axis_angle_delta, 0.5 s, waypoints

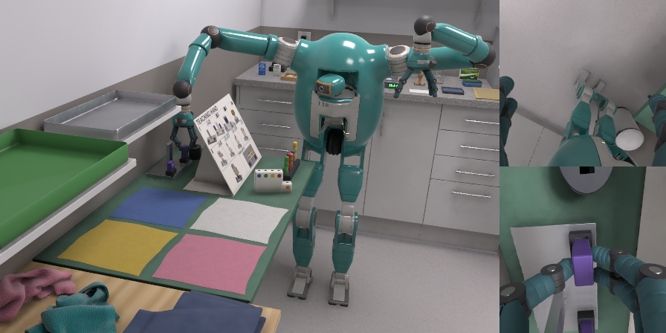R 418 -556 75, 1 3 -100, 2 100 3, 12, tips 0 -14 144, 12 14 146, -12 14 146. L 340 296 354, 0 0 -100, 50 -87 0, 126, tips 0 75 145, 12 -74 147, -12 -74 147. Base. Camera 2300 161 776, -91 -22 -36, -24 97 3

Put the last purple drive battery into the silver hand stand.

right position: 0.0 0.0 -0.4; rotation: 0.36 -0.92 -0.14 0.1; gripper: 0.0; thumb: 0.0 2.5 -1.3; index: 0.0 -2.3 -1.1; middle: 0.0 -2.2 -1.1
left position: 0.0 0.0 0.0
base: 0.0 0.0 0.0
